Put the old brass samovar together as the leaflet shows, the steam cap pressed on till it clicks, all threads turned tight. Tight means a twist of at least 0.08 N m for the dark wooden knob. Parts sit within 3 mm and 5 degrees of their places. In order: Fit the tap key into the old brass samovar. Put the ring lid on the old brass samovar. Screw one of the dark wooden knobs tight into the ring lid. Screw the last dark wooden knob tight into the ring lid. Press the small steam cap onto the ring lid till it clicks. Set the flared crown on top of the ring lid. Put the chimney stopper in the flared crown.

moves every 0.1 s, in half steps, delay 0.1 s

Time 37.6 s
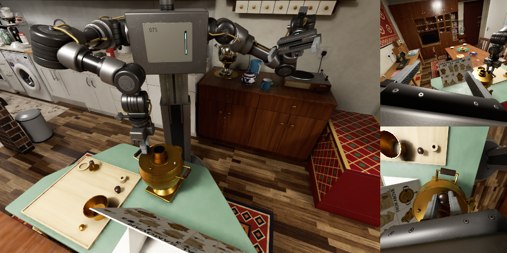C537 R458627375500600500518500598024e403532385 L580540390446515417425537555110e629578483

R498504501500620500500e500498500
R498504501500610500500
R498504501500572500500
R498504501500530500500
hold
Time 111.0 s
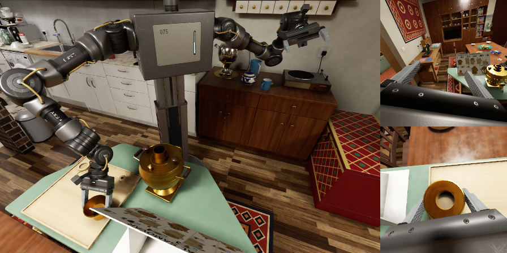C537 R411666335489583445402501521086e372560377 L610540422475515404412537529110e628579526

R528414499498474501500
R544396500500466500500
R554392505500464500500
R562396508500462500500
R566400511500460500500
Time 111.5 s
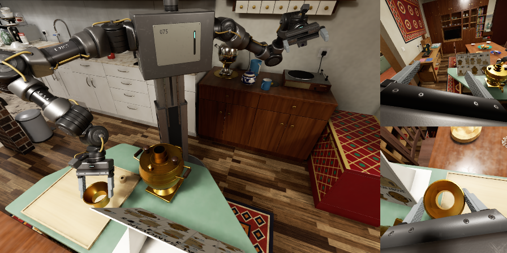C537 R420643335503583444400501495086e365549380 L610540422475515404412537529110e627579526

R571404517500460500500
R576406524500462500500e511452491
R581412530500462500500e520452480
R585418535500460500500e526452480
R591426543500460500500
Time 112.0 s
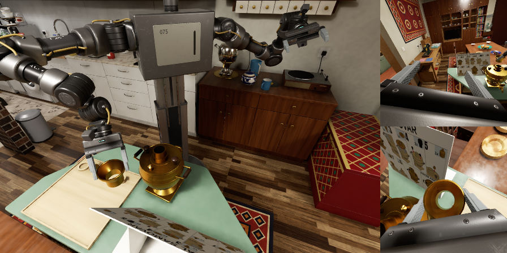C537 R439619341522583448408501461086e365537379 L610540422475515404412537529110e628579526

R592434551500460500500
R594446559500460500500
R595460568502460499500e562466466
R592478571502462499500e570472465
R583490571500466500500
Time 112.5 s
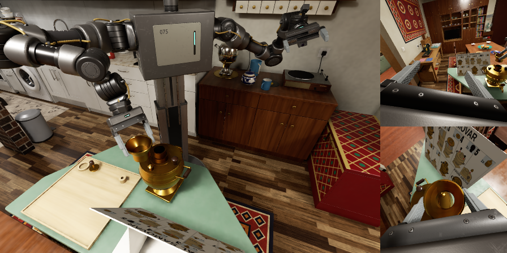C537 R463605356539583459427501432086e377527372 L610540422475515404412537529110e628579526

R560504557500474500500
R538510538501482497500
R516510517
hold
R498500501500500500500
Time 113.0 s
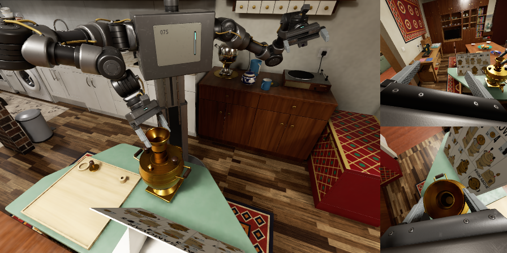C537 R474606367546583467440501420086e389527366 L610540422475515404412537529110e628579526

hold
hold
hold
R499506498
R498512496500498500500
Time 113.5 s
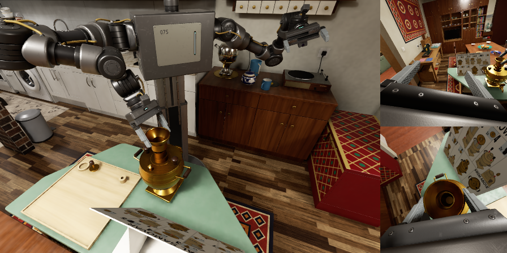C537 R475606367545583467440501420086e389527366 L610541422475515404412537529110e628579526

R498526496
R499536498
R500538500
R500530500
R500520500
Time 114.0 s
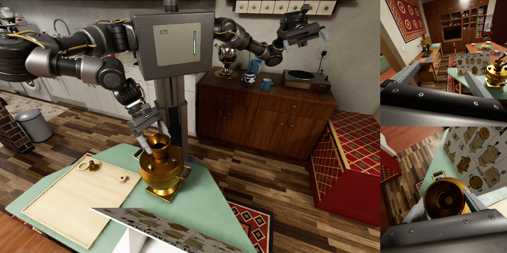C537 R475614366546583467440501420086e388533366 L610540422475515404412537529110e628579526

R500510500
R498504501
hold
hold
R498504501501500502522
hold
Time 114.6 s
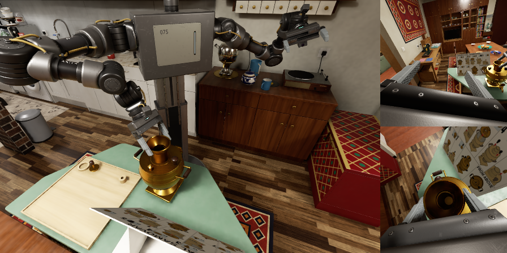C537 R475615366546583467441501420086e388536366 L610540422475515404412537529110e628579526

hold
hold
R500498500
R497486503
R491470504500502500500
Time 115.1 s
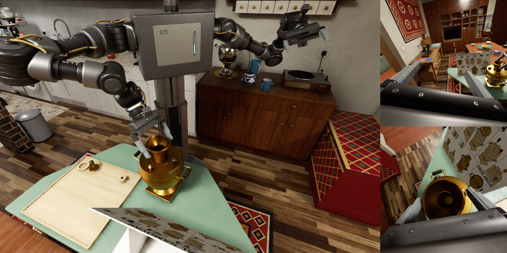C537 R474616366545583467440501420108e388536366 L610540422475515404412537529110e628579526

R479450496499506498500e481448512
R466436482499512498500e468442521
R447442453497520499500e445456533
R429462426497526499492
R417490414497528497500
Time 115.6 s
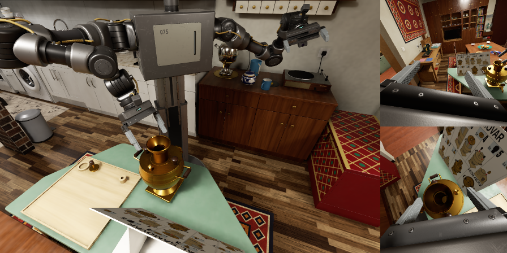C537 R468604362543582463434501425108e382526370 L610541422475515404412537529110e628579526

R411514421497530497471
R409544437497530497500
R415564456495530498471e446546537
R422584475496530500500
R431596493496530500477
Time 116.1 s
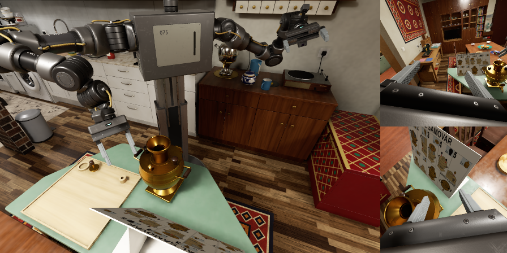C537 R446609344534580451417501444065e363534381 L610540422475515404412537529110e628579526

R441604506495530498500
R447606514495530498500
R455606522495528498500e495560513
R461604526496528500500
R472584521496524500500
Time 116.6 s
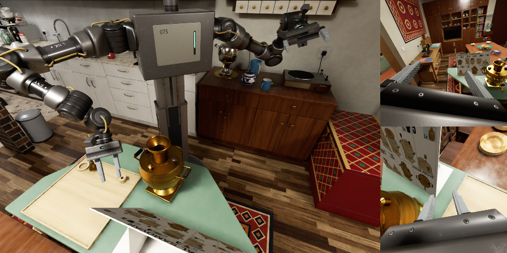C537 R431636345520578440405500468042e358549386 L610540422475515404412537529110e628578526

R485560515497516499500
R492532508
R499510503500502500500
hold
hold
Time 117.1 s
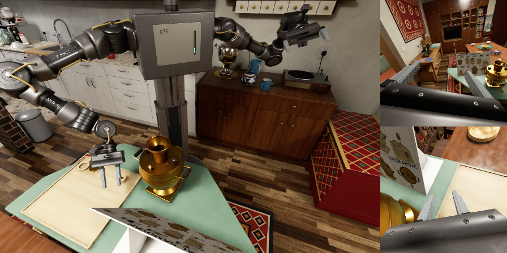C537 R426649348512577437402499480042e359558387 L610540422475515404412537529110e627579526

hold
hold
B499500499
B492500492
B478500479
R496498506 B462501464
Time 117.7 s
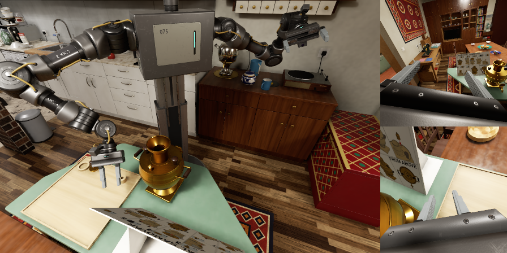C537 R425649349512577437402499481042e358558388 L609541421474515405412537530110e627579526

L490492513 B450502452
R490494513 B445503447
L496496506 B444503447
B449502453
B459502463
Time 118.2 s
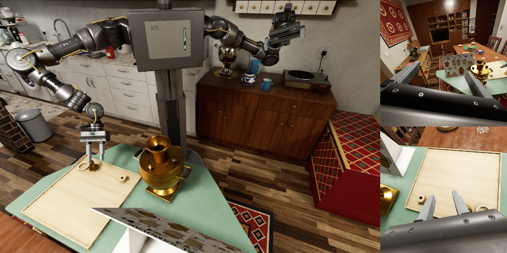C537 R393649386501577436400500498042e335558435 L587540426458515410418537544110e624578525

L508506492 B473501475
R504502494 B488501489
L501504493
hold
hold
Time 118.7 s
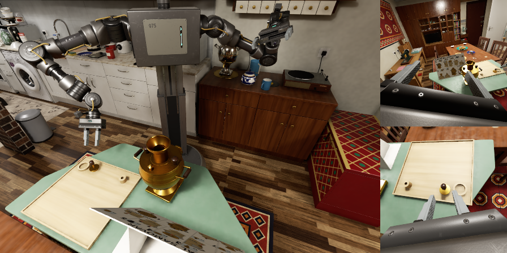C537 R382649405496576436400500505042e327558458 L578540430451515414422537550110e622578525

hold
hold
hold
hold
hold
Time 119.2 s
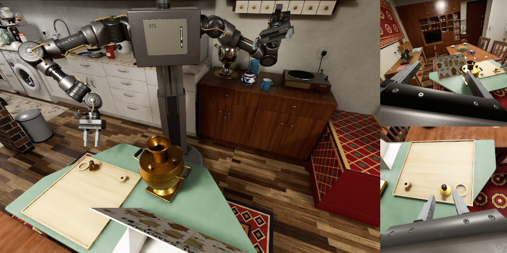C537 R382649404496577436400500505042e327558458 L578540430451515414422537550110e622579525

hold
hold
R500510496 B500500500
R498524486
R498546470
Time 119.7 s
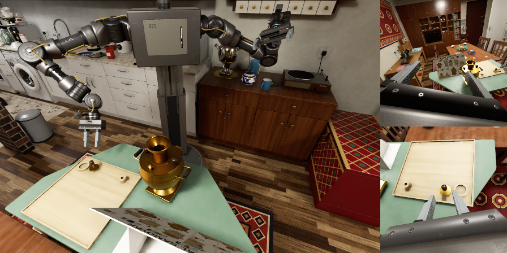C537 R382650404496577436400499505042e327558458 L579540429451515414422537550110e622579525

R497562458500502500495
R498566455
R496556460499500498492
R497538473
R499520483
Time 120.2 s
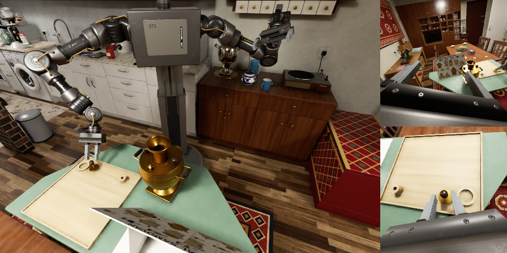C537 R382664394496577436400500506034e334566451 L579541429452515414422537550110e622579525

R499508494
hold
hold
R500500500500500500466
hold
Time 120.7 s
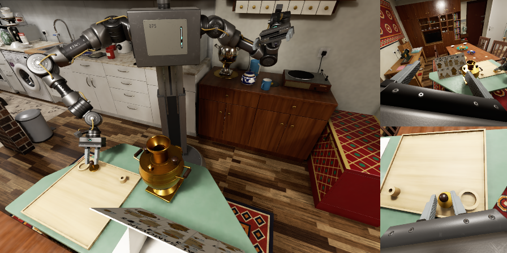C537 R382667392496577436400500506034e336568450 L579541429451515414422537550110e622579525

hold
hold
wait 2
R500488500
R502472499
R514442496500494500500e487466501
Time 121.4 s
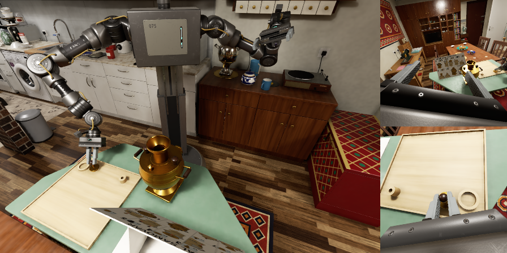C537 R382666392496577436400500506018e336567450 L578541429451515414422537550110e622579525

R531418495500486500500e484448498
R549404492500480500500
R562400488500478500500
R572402484500478500500
R575404482500478500500
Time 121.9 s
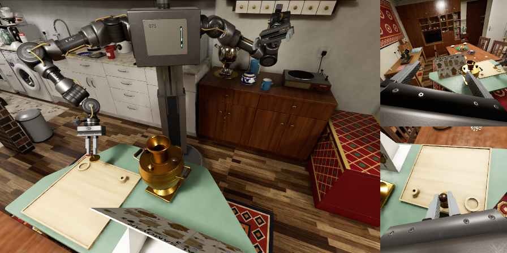C537 R391646390504576436400500494018e333556450 L578540429452515414422537550110e621579525

R579408481500478500500
R582412482500478500500e540440447
R585414480501478502500e551442443
R587418479501478502500e555444446
R591422478500478500500e556446447
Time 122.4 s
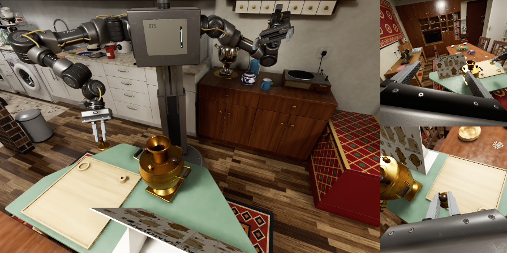C537 R411623386517576438403500474018e340543439 L578540429452515414422537550110e621579525

R593424477500478500500e560446452
R596428475500476500500e563448455
R598434475500478500500e564452461
R600442474500478500500e570462461
R605444471499478498500e572464464
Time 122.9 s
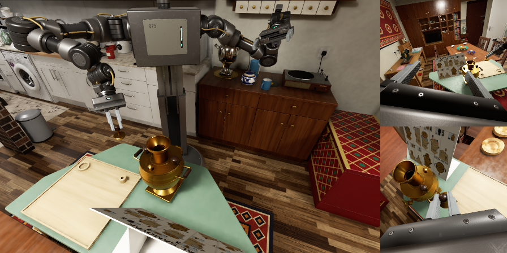C537 R435604380529577442411500455018e356529427 L578541429452515414422537550110e621579525

R607458471500478500500
R610468467500478500500
R607486466499478498500
R600502465499480498500
R574516474499484498500
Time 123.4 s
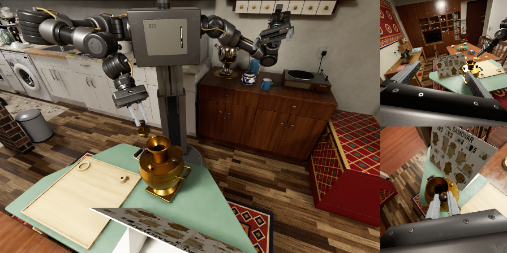C537 R463594373539577449421500439018e377524418 L579541429452515414422537550110e622579525

R543520483499490498500
R515516494
R502506499500498500500
hold
hold
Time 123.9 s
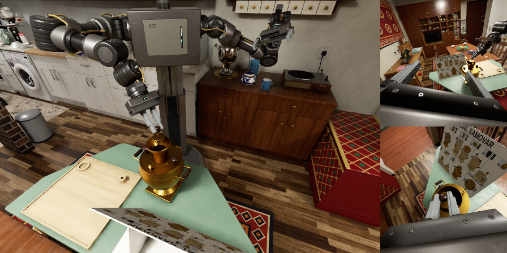C537 R474598369544576453426500432018e385528415 L579541429452515414422537550110e622579525

hold
R499506498
R498516496
R495530493
R497538493e505522496
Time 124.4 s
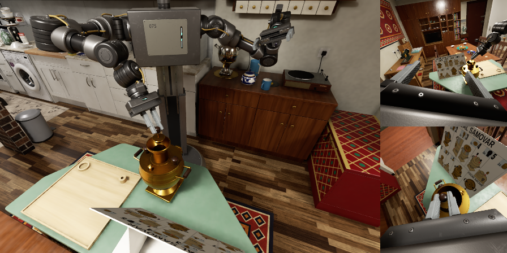C537 R474599369544577453427500432018e385529415 L579541429451515414422537550110e621579525

R497540493e502518499
R500536496e502520499
R499532498
R500524500
R498522501
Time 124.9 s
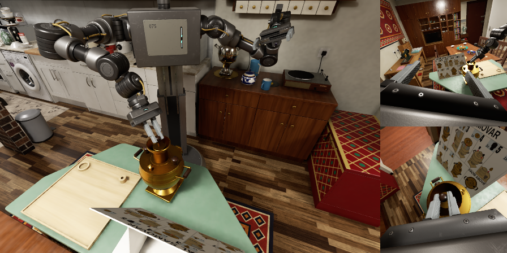C537 R474608367544577453427500432018e386534414 L579540429451515414422537550110e622578525

R499516503
hold
hold
R499508503501500502514
hold
hold
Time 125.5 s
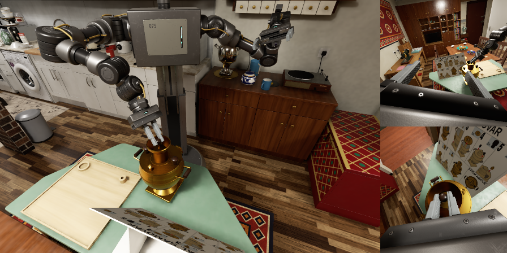C537 R474611367544576452426500432018e386536414 L579541429451515414422537550110e621579525

hold
R499490503
R494476507
R487454515
R478432525
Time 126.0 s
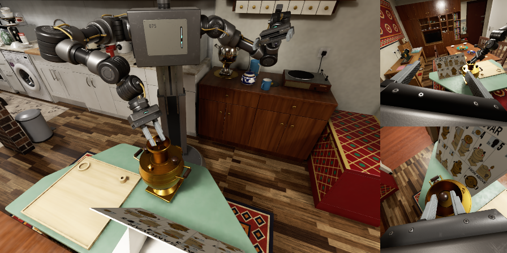C537 R473610368544577453427500432032e385535414 L579541429451515414422537550110e621579525

R467414534
R461404541
R457400547
R456402550e456422534
R460412544
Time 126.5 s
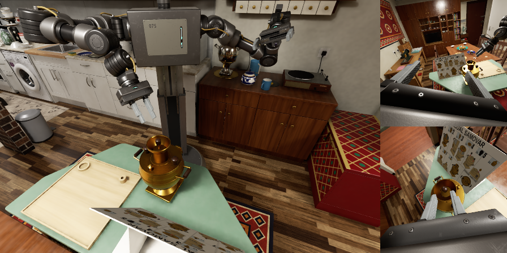C537 R465588376544576452426500432032e375521419 L578541429451515414422537550110e621579525

R470432535
R483460521
R492482508
hold
hold
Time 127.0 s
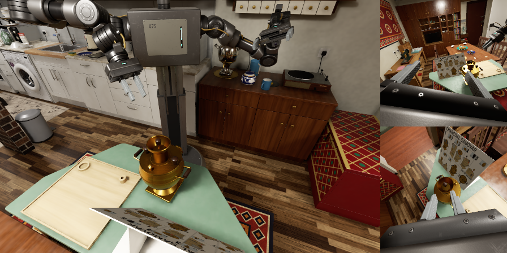C537 R458573384544576452426500432032e368510425 L578540429451515414422537550110e622579525

hold
hold
hold
hold
hold
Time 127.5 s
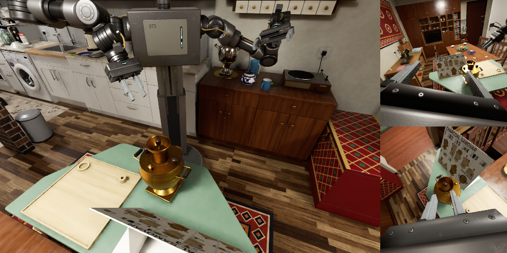C537 R458573384544577453426500432032e368510425 L579540429451515414422537550110e622579525

hold
hold
hold
hold
hold
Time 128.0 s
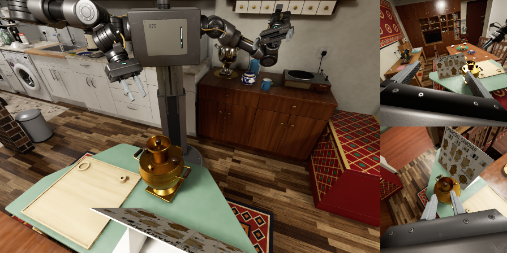C537 R458574384544577453426500432032e368510425 L579541429451515414422537550110e622579525

hold
hold
hold
hold
hold
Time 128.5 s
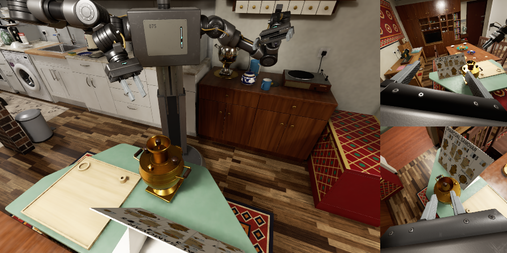C537 R458574384544577453426500432032e368510425 L579541429451515414422537550110e622579525

done
